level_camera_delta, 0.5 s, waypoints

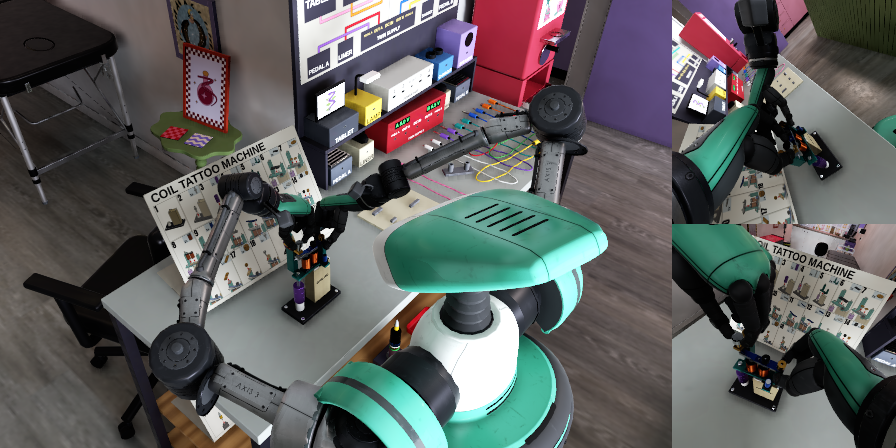R -31 889 992, -30 90 -31, -77 -4 64, 3, tips 16 34 125, 16 59 126, 7 45 63, -10 43 56, -22 42 51. L -79 840 934, 3 100 3, -74 4 -67, 5, tips 15 -33 124, 16 -62 125, 6 -43 73, -10 -40 65, -21 -39 59. Base. Camera 1950, 0 65 76, 100 0 0

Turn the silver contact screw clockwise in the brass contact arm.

R500500500500500500497t504523492i504478491m500500500r500500500l501499500 L500500500t500499501i499501501m500500501r500500501l500500501 B500500500
